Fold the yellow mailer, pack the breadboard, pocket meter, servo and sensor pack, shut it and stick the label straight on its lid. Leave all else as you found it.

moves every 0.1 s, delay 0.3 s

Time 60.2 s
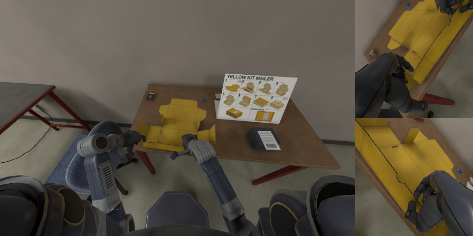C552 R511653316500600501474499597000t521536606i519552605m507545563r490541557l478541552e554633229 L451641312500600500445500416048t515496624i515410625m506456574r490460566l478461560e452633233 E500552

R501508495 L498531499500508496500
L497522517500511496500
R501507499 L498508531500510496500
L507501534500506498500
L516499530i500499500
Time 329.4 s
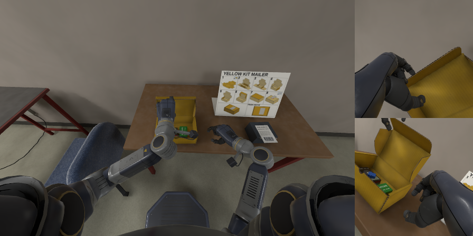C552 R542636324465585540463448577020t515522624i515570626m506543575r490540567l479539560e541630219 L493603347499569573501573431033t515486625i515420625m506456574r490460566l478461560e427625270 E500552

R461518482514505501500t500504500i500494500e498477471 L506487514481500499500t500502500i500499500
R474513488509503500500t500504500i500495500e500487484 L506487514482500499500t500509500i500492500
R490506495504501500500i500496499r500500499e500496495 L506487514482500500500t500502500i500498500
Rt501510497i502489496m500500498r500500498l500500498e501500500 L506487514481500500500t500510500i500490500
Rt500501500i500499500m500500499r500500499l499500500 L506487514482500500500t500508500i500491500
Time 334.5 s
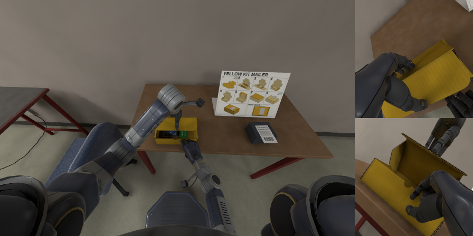C552 R509653318469567567472426561006t514532624i515563626m506543574r490540566l479539560e535618197 L499621337501598481500481402077t515494625i521402626m504402625r488401622l472407608e444613292 E500552

R544490504495487489500t500497500i500502500 Lm500502500r500501500l500501500
R543490506495486489500t500492500i500508500 Lt500497499i500504500m500503500l500502501
R540489508495486488500t500497500i500502500
R534489513495486488500t500491500i500509500 Lt500496500i500504500m500503500r500501500l500502501
R528490520495486489500t500498500i500502500 Lt500495500i500505500m500504500l500503501
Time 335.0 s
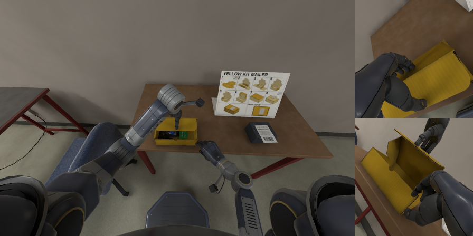C552 R531649314468576557450435558016t515525625i515569626m506543574r490540566l479539560e545619196 L499620337501598481500481402073t515492625i521405626m504404625r488403622l473407608e444613293 E500552

R520491528494486489500t500491500i500509500 Lt500495500i500505500m500504500l500503501
R513491534494487489500t500498500i500502500 Lt500495500i500505500m500504500r500501500
R508490539495487489500t500490500i500509500 Lt500495500i500505500m500504500l500502500
R504490543495486488500t500497500i500502500 Lm500504500l500503500
R502490544495486488500t500490500i500510500 Lt500495499i500505500m500504500r500501500
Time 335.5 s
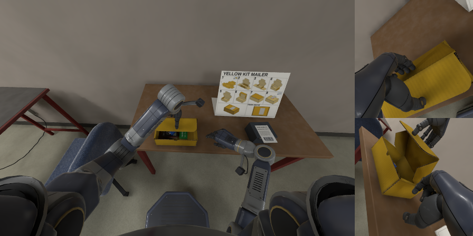C552 R547644325472587541424454547031t515515625i515579626m506543574r490540566l479539560e549633226 L499620337501598481500481402065t515489624i521409625m504408625r488403622l472411609e444613292 E500552

R502489544495486488500t500496500i500504500 Lm500504500l500502500
R503489545496486488500t500489500i500511500 Lt500496499i500505500m500505500l500502500
R502490545496486489500t500494500i500506500 Lr500501500l500502500
R500491543496487489500t500490499i500509499 Lt500499500l500502500
R497491540496487489500i500506499 Li500502500
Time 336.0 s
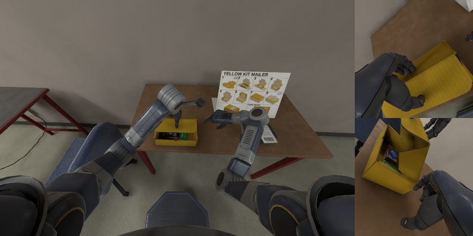C552 R550640348483595526407476527045t515506625i515588626m506543574r490540566l479539560e551629267 L499620337501598481500481402057t515484624i521413625m504411625r488405622l472415609e444613292 E500552

R490492535496488489500t500493499i500507499 Lt500501501i500501500
R481494530497490491500
R467497521499494495500 Lt501501500i500500501
R455499512500498498500
R448501505 Lt500501500
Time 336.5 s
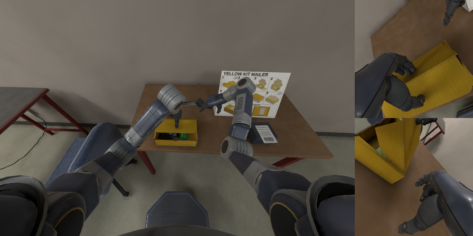C552 R548636369498599515400497505064t515493624i515601625m506543574r490540566l479539560e557611294 L499620336501598481500481402055t515484624i521415625m504413625r488405622l472417609e444613292 E500552

R447502501 Lt500501500i500500499
R449507497
R453513495
R465525492
R478533489 L500500499501500500500t500501500
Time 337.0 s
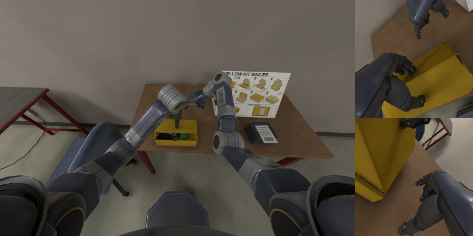C552 R524637375500599513400500501066t515492624i515602625m506543574r490540566l479539560e548606299 L499620336501598481500481402057t515485624i521414625m504414625r488405622l472417609e444613292 E500552

R490526486 L500502498506500500500t500502500r500503500l500499500
R497512486 L500503498512500500500t500501500i500501500m499500500r500504500
R500503491 L499504498515500500500t500495500i500504500m500501500r500512500l500501500
R500500496 L500505498515501500500t500492500i500505500r500512500
L500505498515501501500
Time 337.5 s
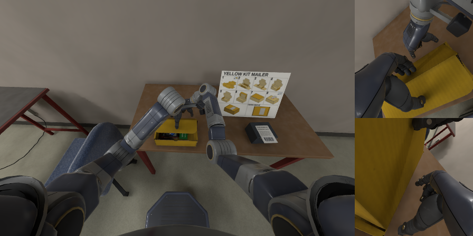C552 R510649370500599514400500501066t515492624i515602625m506543574r490540566l479539560e542611292 L499621336501599487500487401057t515487624i521414625m504415625r488407621l472417609e444614291 E500552

L499505499516500501500t500494499i500503500m500502500r500505500l500502500
L499506499517500500500t500495499i500503500m500503500r500503500l500503500
L499507498518500500500t500495500i500503500m500503500r500503500e489516470
L499507498519500500500i500503500m500503500r500503500l500502500e489516466
L499507499520500500500t499496500i500503500l500502500e492516460
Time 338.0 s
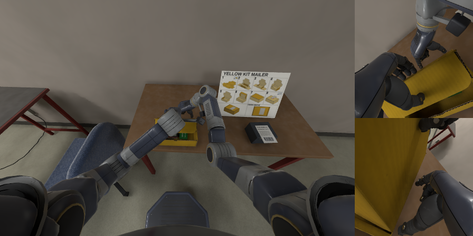C552 R510650369500599514400500501066t515492624i515602625m506543574r490540566l479539560e542613291 L499623337500599516499516401047t516480624i521420625m504416625r488421622l472419609e440621281 E500552

L500508499520500500500t499496500i500504500m500503500r500503500l500503500
L500508499519500500500
L500508497514500500500t500497500m500502500r500503500l500502500
L500508496509500500500r500501500e507506462
L499508497507500500500e503503474
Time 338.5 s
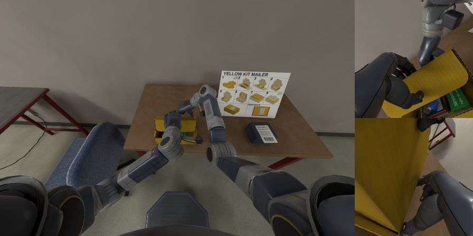C552 R510650369500599514400500501066t515492624i515602625m506543574r490540566l479539560e542613291 L499626338501587549499549413039t515476624i521424625m504421625r488424622l472423609e435630262 E500552

L501508497508500500500t501496499i500504500m500502500r500501500l500502500e489499494
L501510495510500500500
L499514493509500500500m500502500l500502500
L498517491r500502499
L499517491499499501500t500496500m500502500
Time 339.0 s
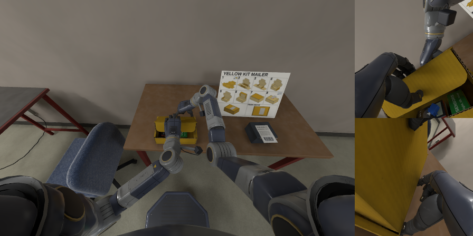C552 R510650369500599514400500501066t515492624i515602625m506543574r490540566l479539560e542613291 L500629337501577563499563423035t515474624i521425625m504423625r488425622l472425609e435633245 E500552

L499516492496499501500m500501500r500501500
L499512495495500500500i500504499l500501500
Ri501500500 L499506498
hold
Lt501494499
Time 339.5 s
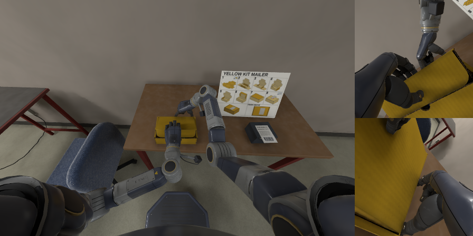C552 R510650369500599514400500501066t515492624i515602625m506543574r490540566l479539560e542613291 L499637332501575566499566425036t516475624i521425625m504424625r488426621l472427609e425630252 E500552

hold
L499502499496500500500t500497499i500502500
L499503497490500500500t499500500i500501500
Ri501499500 L499504495487500501500t500502500i500498500m500498500r500498500l500498500
L500504494485500501500t500503500i500497500m500497500r500497500l500497500
Ri500498500 L501507494491500500500t500504500i500497500m500497500l500496500
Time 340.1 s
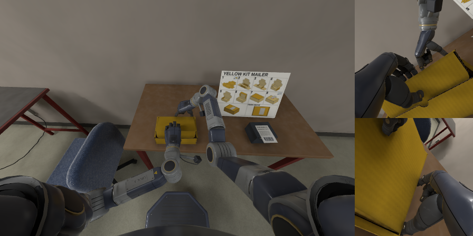C552 R510650369500599514400500501065t515492624i515602625m506543574r490540566l479539560e542613291 L499638332501578563499563422036t516475624i521425625m504424625r488426622l472428609e425630252 E500552

Ri500498501 L501513494502500500500
Ri500497501 L499517496509500500500t500496500i499503500m500502500r500503500l501500500
Ri500496501 L499515499509500499500t500491499i499505500m500504500r500504500
R500500498i501496501 L500511501505500500500
R500500497 L500507501i500503500l500501500
